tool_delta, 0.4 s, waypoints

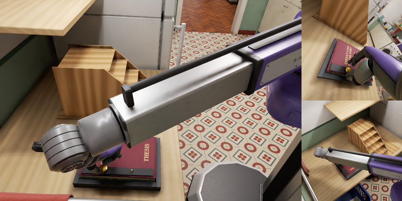R -112 503 354, 0 100 0, 34 0 94, 26, tips 12 28 121, 24 68 123, 7 70 122, -8 31 75, -18 31 68. Base. Camera 576, 3 62 79, 100 -4 0

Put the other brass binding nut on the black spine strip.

R500500478500500500506t503496501i500503500m500501500r500500502l500501502 B500500500
